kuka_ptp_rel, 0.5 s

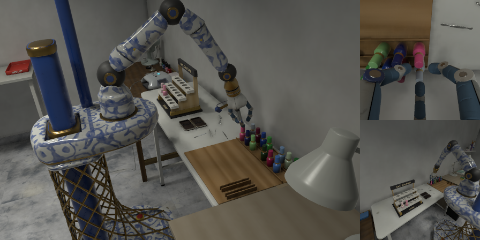R joints 13 45 -2 104 18 16 -90, 579 -118 104, 28 -1 -96, 48 86 13, 34, tips 0 -25 146, 22 12 146, -21 12 147. Torso joints 580. Base. Camera -36 -1220 778, 25 85 -46, 94 -32 -9

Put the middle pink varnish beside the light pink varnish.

PTP_REL {A1 1.82, A2 3.88, A3 1.87, A4 -0.22, A5 -0.12, A6 -3.78, A7 -0.99}
GRIP(23.5)
SET_thumb({thumb_x 0.0, thumb_y 5.8, thumb_z 0.0})
SET_index({index_x -3.8, index_y -2.4, index_z 1.1})
SET_middle({middle_x 5.8, middle_y -3.8, middle_z 0.1})
